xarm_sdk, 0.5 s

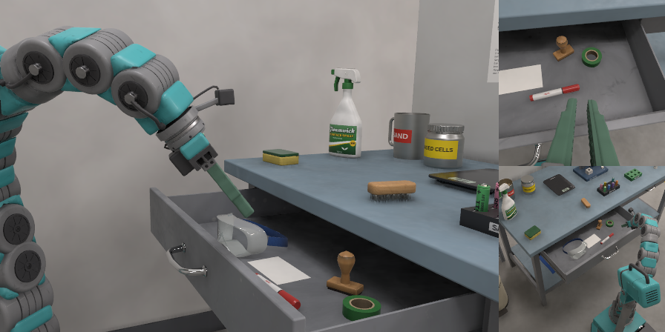R 388 -275 187, 60 -12 -79, -23 -97 -2, 13. Camera 103 -919 378, 41 90 -18, 91 -41 1
arm.set_servo_cartesian([388.4, -274.7, 187.3, -178.4, -37.6, -14.2])
arm.set_gripper_position(141)

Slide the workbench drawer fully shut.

arm.set_servo_cartesian([311.5, -348.9, 144.2, -179.8, -34.2, -26.8])
arm.set_gripper_position(0)
